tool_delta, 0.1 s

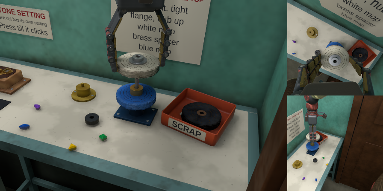R -4 266 542, 0 100 1, 98 0 18, 97. Camera 424, 2 55 83, 100 -3 0

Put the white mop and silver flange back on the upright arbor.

R506499508500501500494
